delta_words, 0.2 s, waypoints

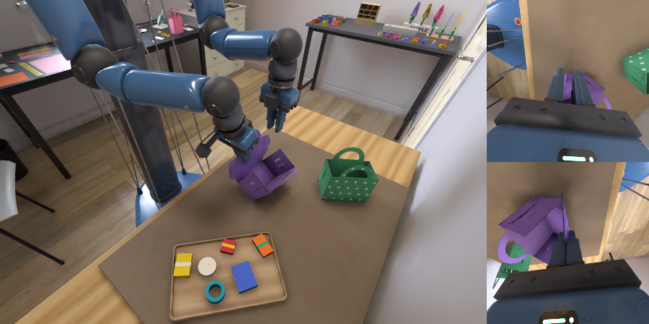R 11 426 464, 23 94 26, -76 1 64, 6. L 102 397 572, 0 100 0, 76 0 -64, 18. Base. Camera 552, 1 69 72, 100 -2 0

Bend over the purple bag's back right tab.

R right 0 tipaway 0 open 1 L left 1 down 8 near 4 cw 4 close 3 B500500500
